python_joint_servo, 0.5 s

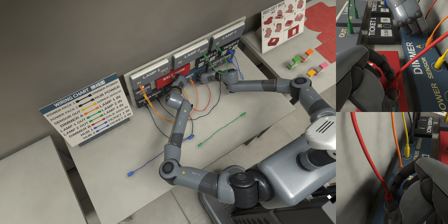R joints 55 42 -80 72 15 -5 -4, 741 -92 44, 79 -8 -61, 10 100 -1, 0, tips 17 33 109, 25 55 109, 6 45 63, -14 43 56. L joints 45 47 -55 91 46 -18 -34, 736 98 152, 78 -1 -62, -15 97 -21, 0, tips 16 -34 108, 25 -55 109, 6 -45 64, -14 -43 57. Torso joints 642. Base. Camera 122 504 1279, 37 -22 -90, -50 -86 0
right.servo_j([0.954, 0.734, -1.397, 1.249, 0.260, -0.092, -0.067])
right.gripper.move(0.000)
right.move_thumb(0.017, 0.033, 0.109)
right.move_index(0.025, 0.055, 0.109)
right.move_middle(0.006, 0.045, 0.063)
right.move_ring(-0.014, 0.043, 0.056)
left.servo_j([0.794, 0.829, -0.951, 1.580, 0.798, -0.316, -0.593])
left.gripper.move(0.000)
left.move_thumb(0.016, -0.034, 0.108)
left.move_index(0.025, -0.055, 0.109)
left.move_middle(0.006, -0.045, 0.064)
left.move_ring(-0.014, -0.043, 0.057)
torso.move(0.642)
base.move(0.000, 0.000, 0.000)

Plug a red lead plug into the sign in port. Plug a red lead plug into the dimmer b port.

right.servo_j([0.797, 0.662, -1.186, 1.107, 0.318, 0.221, -0.071])
right.move_thumb(0.022, 0.058, 0.092)
right.move_index(0.023, 0.034, 0.093)
right.move_middle(0.006, 0.045, 0.064)
right.move_ring(-0.013, 0.043, 0.056)
left.servo_j([0.811, 0.824, -0.965, 1.555, 0.818, -0.303, -0.607])
left.move_thumb(0.022, -0.059, 0.092)
left.move_index(0.024, -0.033, 0.091)
left.move_middle(0.006, -0.045, 0.063)
